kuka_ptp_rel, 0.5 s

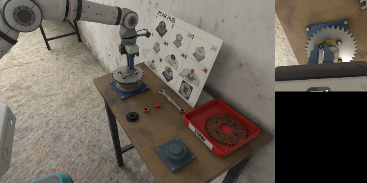R joints -13 50 62 0 68 10, 729 158 99, -1 0 -100, 5 -100 0, 12. Torso joints 483. Base. Camera 498 -594 605, 25 72 -65, 93 -36 -4

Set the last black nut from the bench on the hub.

PTP_REL {A1 -0.32, A2 0.35, A3 -0.66, A4 -0.16, A5 0.08, A6 59.28}
GRIP(9.6)
